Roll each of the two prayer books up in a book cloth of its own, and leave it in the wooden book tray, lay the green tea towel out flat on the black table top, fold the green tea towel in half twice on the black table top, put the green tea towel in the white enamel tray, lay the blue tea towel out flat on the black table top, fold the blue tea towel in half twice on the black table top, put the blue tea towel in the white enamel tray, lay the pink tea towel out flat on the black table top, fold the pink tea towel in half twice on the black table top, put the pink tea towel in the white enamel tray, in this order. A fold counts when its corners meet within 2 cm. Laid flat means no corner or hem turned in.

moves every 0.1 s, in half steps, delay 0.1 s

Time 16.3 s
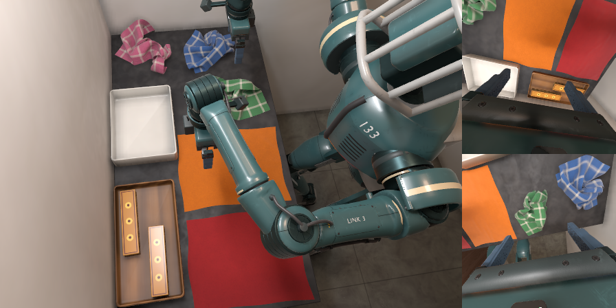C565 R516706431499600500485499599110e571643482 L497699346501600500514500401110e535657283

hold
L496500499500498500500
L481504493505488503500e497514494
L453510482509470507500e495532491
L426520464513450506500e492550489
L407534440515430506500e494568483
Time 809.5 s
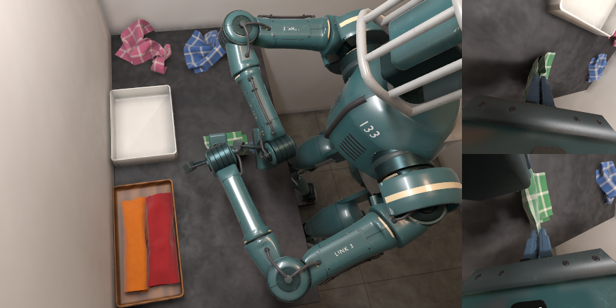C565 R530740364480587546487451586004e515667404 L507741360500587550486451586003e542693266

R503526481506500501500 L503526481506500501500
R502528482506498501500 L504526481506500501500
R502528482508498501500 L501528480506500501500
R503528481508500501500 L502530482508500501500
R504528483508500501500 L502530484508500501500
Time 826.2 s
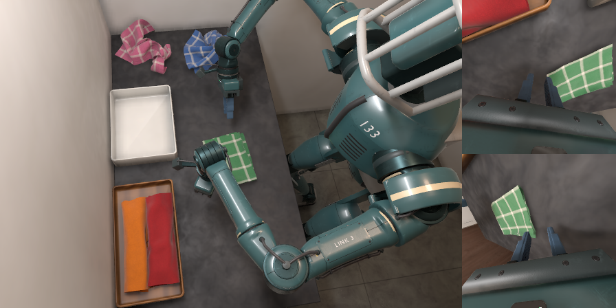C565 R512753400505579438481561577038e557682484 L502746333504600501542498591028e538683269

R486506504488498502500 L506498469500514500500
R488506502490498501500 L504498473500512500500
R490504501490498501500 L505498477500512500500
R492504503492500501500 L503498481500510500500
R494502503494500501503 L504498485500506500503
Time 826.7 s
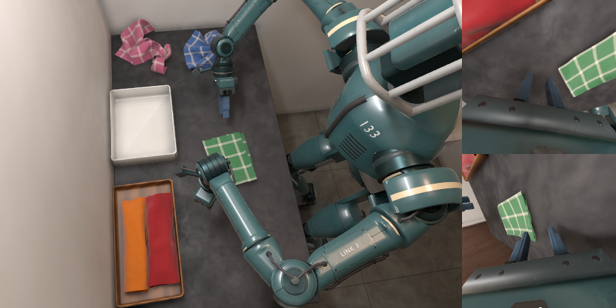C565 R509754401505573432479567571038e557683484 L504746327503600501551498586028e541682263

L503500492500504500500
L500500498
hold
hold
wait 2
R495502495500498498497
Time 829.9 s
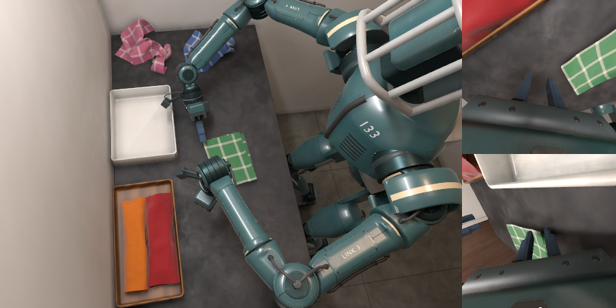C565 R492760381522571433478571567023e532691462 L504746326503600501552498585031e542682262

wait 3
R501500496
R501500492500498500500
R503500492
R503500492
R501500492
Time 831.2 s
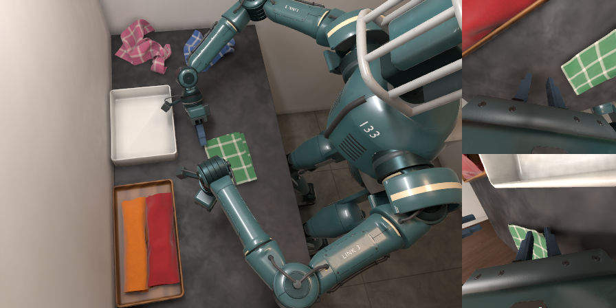C565 R493760377523571433478571567023e531692460 L504746326503600501552498585031e542682262

hold
hold
R500500498
hold
R500500500
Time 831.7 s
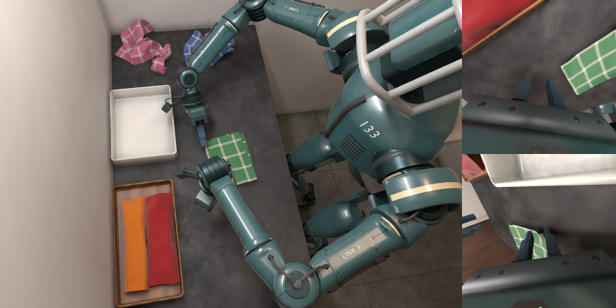C565 R493760376523570433478571566023e531692460 L504746326503600501552498585031e542682262

hold
R499500504 L500500502500498500500
R497498506 L499500506500494500500
R497498510 L497500508500492500500
R497498510e501488504 L497498510500492500500
R496500513502500500500e500492502 L498498512500490500500
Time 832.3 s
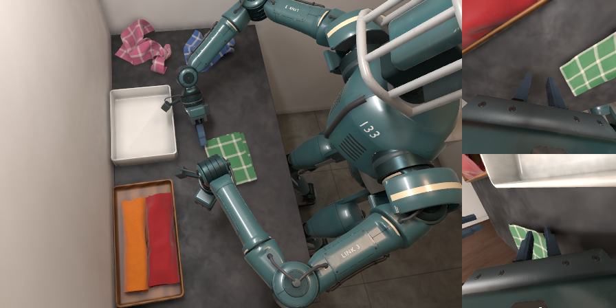C565 R492760378523570432478571566023e531691461 L503746327503600501549498587031e541682263

R496500515e503496504 L498500512500488500500
R498498514 L496500513500488500500
R498498514 L496500515500488500500
R498498516 L496500517500488500500
R500498518 L497500519500488500500
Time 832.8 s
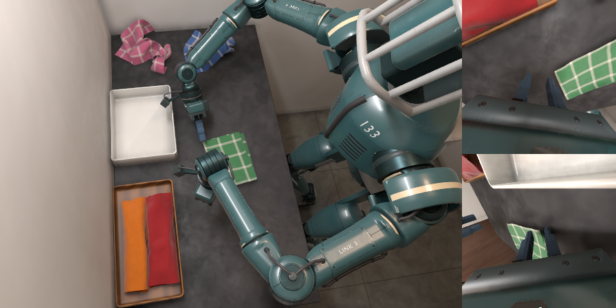C565 R492759382523571433477571567023e532690462 L502746331504600501538498593031e539683266

R505496520500502500500 L495500521500486500500
R511496521500502500503 L493502523500486500500
R513496522 L494504527500484500500
R513496524 L492504529498484502500
R518494526500502500500 L492504529498484502500
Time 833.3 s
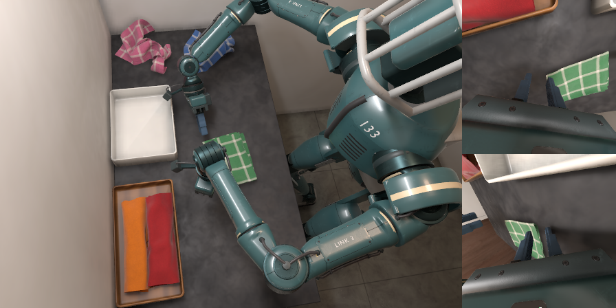C565 R494758388522571433478571567026e536689467 L501746338503600501525499597031e537683273

R520494526 L492504531500482500500
R522494525500502500500 L492504533500482500500
R522494525500502500503 L492504533500482502500
R521494523 L494506531500484502500
R521494521500502500500 L494506531500484500500
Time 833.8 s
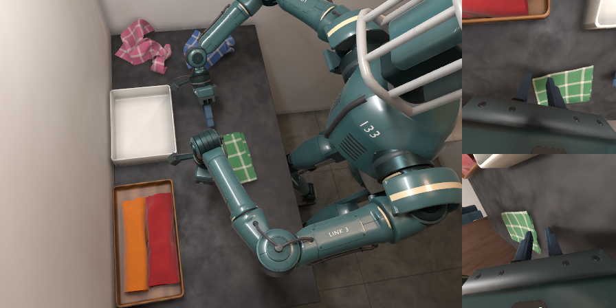C565 R500756395520571433479570568029e543687474 L499747346502600501508499600031e534685281

R521494519 L494506531500484500500
R521494519500502498500 L494506529500484500500
R520494515 L494506527500486502500
R518494514500502500500 L496506527500488502500
R516494512 L498506527500488500500
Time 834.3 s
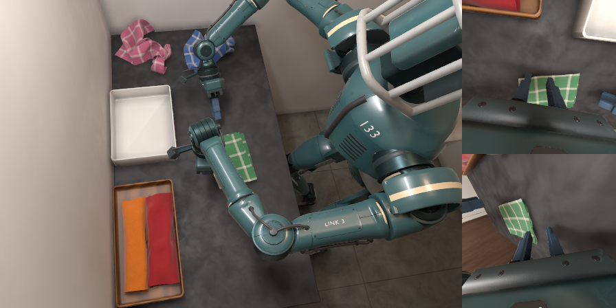C565 R505755400520571432481571568029e549686479 L497749354502600501496499600031e533686288

R515496508500502500503 L497508525500488500500
R517496508 L497510525500490500500
R517494508 L497510525500490500500
R517494508 L498510527500490500500
R517494508500502500500 L497512525500488500500
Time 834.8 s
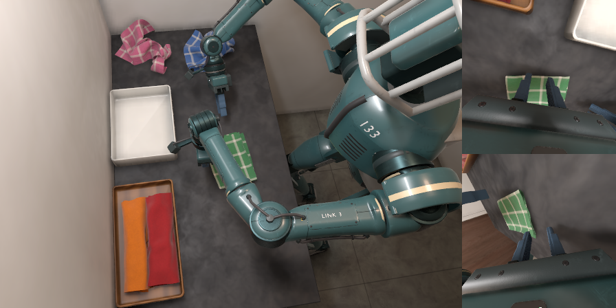C565 R509753402518571432481570568032e554684482 L496751361502600501485500599031e532687296

R517496508 L497512525500488500500
R515496506 L497512525500490500500
R515496506500502500500 L497512525500492500500
R515494506 L499512522500492500500
R515494506 L499510520500492500500
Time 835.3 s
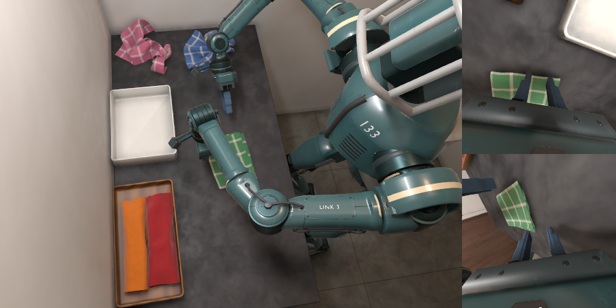C565 R514752404517571432483570569032e558683484 L495754367502600501476500597031e532689303

R513496504 L498510518500492500500
R511498505 L500510516500492500500
R508498503 L500508514500494502500
R506496503500502500500 L500506512500496502500
R506498503 L499504510500496500500
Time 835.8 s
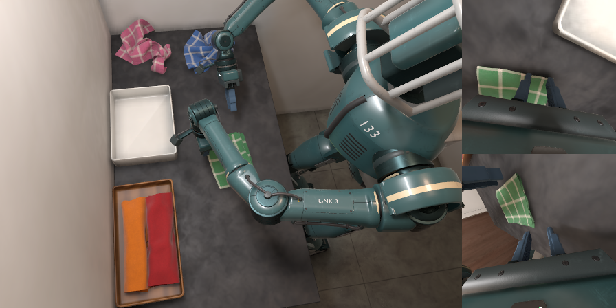C565 R517751405517571432483570569032e561682486 L495757372502600501469500595031e533691308

hold
hold
hold
L500504500
L500506500
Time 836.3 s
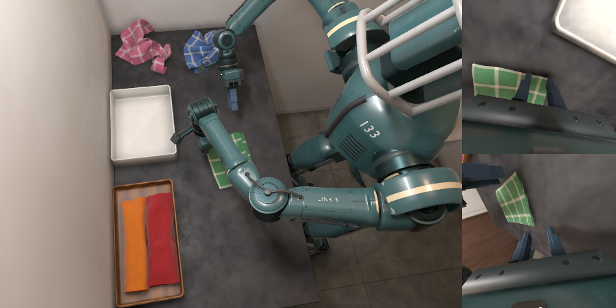C565 R517751406516571432483570569032e562682486 L495758373502600501468500595031e533691309

L500510500
L502512502
L502512502
L502512500
L502514500
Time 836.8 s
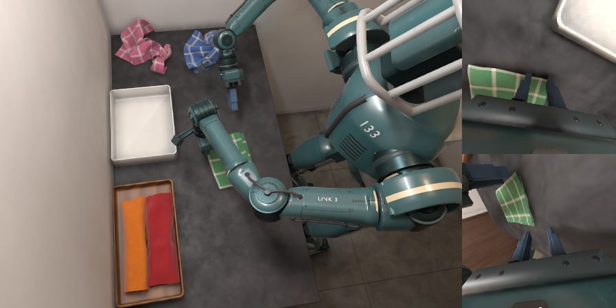C565 R517751406516571432483570569032e562682486 L496761373502600501468500595031e533692309

L502514500498500500500
L502512502
L502510502500502500503
L502508500
L500506500
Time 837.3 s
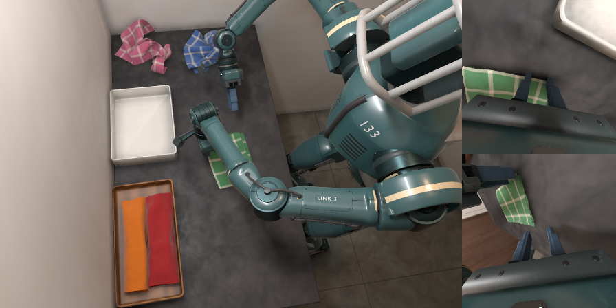C565 R517751406516571432483570569032e562682486 L496764373502600500469500595034e534694310

L500504500500500500497
hold
L500500500500500500490
hold
L500500500500500500510
